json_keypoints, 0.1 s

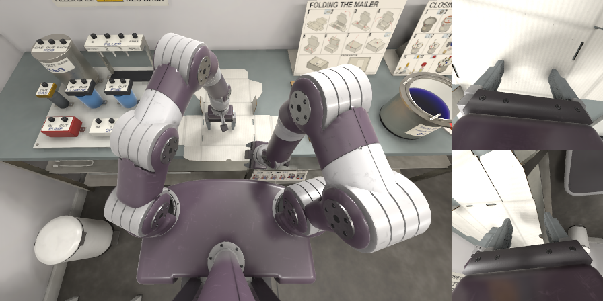R 290 -92 30, 37 23 -90, -93 8 -36, 66. L 436 22 15, 1 0 -100, 0 100 0, 93. Base. Head 0 66. Camera -3 1 735, 41 0 -91, 0 -100 0
{"right": {"points": [245.5, -119.4, 138.7, 329.5, -95.7, 45.8, 249.7, -88.6, 15.0]}, "left": {"points": [435.2, 22.2, 134.7, 436.3, 78.6, 14.8, 436.0, -34.0, 14.7]}, "base": [0.0, 0.0, 0.000], "head": [-0.001, 1.152]}

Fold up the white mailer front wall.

{"right": {"points": [247.4, -120.3, 138.5, 331.3, -96.6, 45.5, 251.3, -89.5, 14.9]}, "left": {"points": [434.2, 21.2, 122.3, 434.8, 79.3, 2.9, 434.8, -34.2, 1.6]}, "base": [-0.1, 0.1, 0.000]}
